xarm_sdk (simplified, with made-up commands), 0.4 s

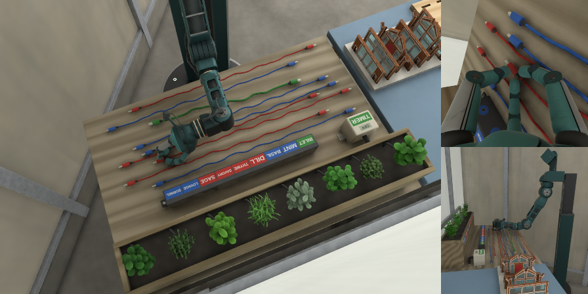R 577 -55 25, 31 -64 -70, -31 63 -72, 17, tips 0 -17 153, 15 8 152, -15 8 152. Base. Camera 938 197 1057, -36 -6 -93, -6 100 -4
arm.set_servo_cartesian([577.1, -55.1, 25.1, -134.3, 0.0, -154.1])
arm.set_gripper_position(100)
arm.move_thumb(0.0, -17.2, 152.8)
arm.move_index(14.6, 8.4, 152.1)
arm.move_middle(-14.6, 8.4, 152.1)
base.move(0.0, 0.0, 0.0)

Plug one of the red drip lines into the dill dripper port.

arm.set_servo_cartesian([578.3, -58.0, 15.1, -134.3, 0.1, -154.0])
arm.set_gripper_position(102)
arm.move_thumb(0.0, -17.1, 152.8)
arm.move_index(14.9, 8.7, 152.2)
arm.move_middle(-14.8, 8.7, 152.2)
